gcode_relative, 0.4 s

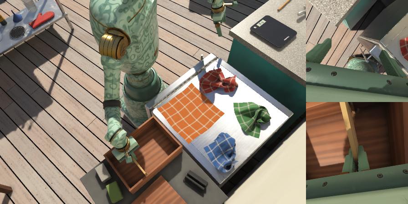R 249 -619 80, 24 -14 -96, -51 -86 -1, 7. L 476 247 142, 30 0 -95, 0 -100 1, 110. Base. Camera 546 -834 1177, -25 42 -87, 94 33 -10

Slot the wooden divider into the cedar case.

T1 G91 G1 X-0.2 Y0.3 Z-9.9 A0.0 B0.0 C0.0 S0.0
